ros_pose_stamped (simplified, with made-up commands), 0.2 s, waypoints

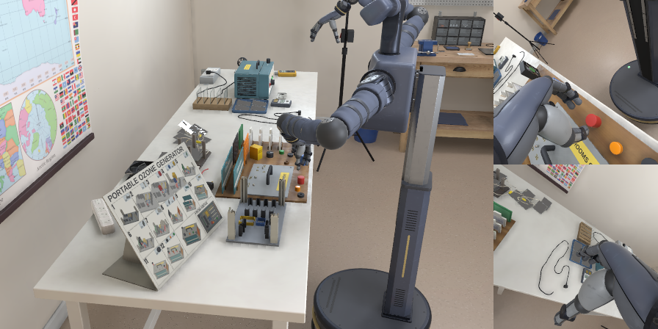R 361 -411 441, 0 0 -100, 100 0 0, 96, tips 15 -12 123, 21 106 124, 4 106 125, -13 107 122, -28 104 102. L 314 212 90, 0 1 -100, 25 97 1, 37, tips 15 -21 125, 24 -72 125, 7 -73 125, -10 -41 65, -21 -39 59. Base. Camera -45 1949 909, 29 -86 -42, -95 -32 0
right_pose: {position: {x: 0.3610, y: -0.4108, z: 0.4414}, orientation: {x: -0.707, y: -0.707, z: 0.000, w: 0.000}}
right_gripper: {position: 0.0960}
right_thumb: {thumb_x: 0.0149, thumb_y: -0.0120, thumb_z: 0.1231}
right_index: {index_x: 0.0211, index_y: 0.1056, index_z: 0.1242}
right_middle: {middle_x: 0.0039, middle_y: 0.1063, middle_z: 0.1253}
right_ring: {ring_x: -0.0126, ring_y: 0.1067, ring_z: 0.1216}
right_little: {little_x: -0.0282, little_y: 0.1044, little_z: 0.1022}
left_pose: {position: {x: 0.3138, y: 0.2117, z: 0.0902}, orientation: {x: 0.128, y: 0.992, z: 0.003, w: 0.001}}
left_gripper: {position: 0.0367}
left_thumb: {thumb_x: 0.0147, thumb_y: -0.0209, thumb_z: 0.1246}
left_index: {index_x: 0.0235, index_y: -0.0723, index_z: 0.1252}
left_middle: {middle_x: 0.0066, middle_y: -0.0728, middle_z: 0.1251}
left_ring: {ring_x: -0.0099, ring_y: -0.0407, ring_z: 0.0655}
left_little: {little_x: -0.0211, little_y: -0.0393, little_z: 0.0595}
base: {forward: 0.0000, left: 0.0000, turn_left: 0.000}

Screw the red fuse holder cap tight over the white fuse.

right_pose: {position: {x: 0.3615, y: -0.4107, z: 0.4412}, orientation: {x: -0.707, y: -0.707, z: 0.000, w: 0.000}}
left_pose: {position: {x: 0.3139, y: 0.2116, z: 0.0819}, orientation: {x: 0.130, y: 0.991, z: 0.002, w: 0.001}}
left_gripper: {position: 0.0373}
left_thumb: {thumb_x: 0.0148, thumb_y: -0.0209, thumb_z: 0.1247}
left_middle: {middle_x: 0.0064, middle_y: -0.0730, middle_z: 0.1249}
left_ring: {ring_x: -0.0100, ring_y: -0.0407, ring_z: 0.0647}
left_little: {little_x: -0.0216, little_y: -0.0394, little_z: 0.0588}
base: {forward: 0.0000, left: 0.0000, turn_left: 0.001}
